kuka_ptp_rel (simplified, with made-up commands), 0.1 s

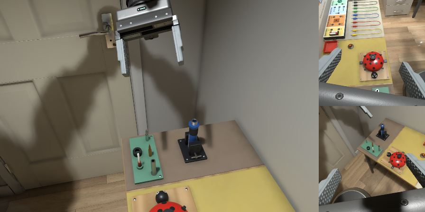R joints 105 32 -62 138 -65 2 -49, 396 -16 500, 24 73 -64, 96 -26 6, 110. L joints 67 65 -49 109 -62 17 -123, 547 287 366, 35 -72 -60, -94 -27 -22, 99. Torso joints 812. Camera 682 -83 586, -24 73 -64, 96 29 -3

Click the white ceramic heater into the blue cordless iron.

R: PTP_REL {A1 -0.03, A2 0.06, A3 0.01, A4 0.01, A5 0.02, A6 0.03, A7 -0.05}
L: PTP_REL {A1 -2.47, A2 0.49, A3 -0.21, A4 1.51, A5 1.99, A6 -3.44, A7 2.78}
L: GRIP(93.0)
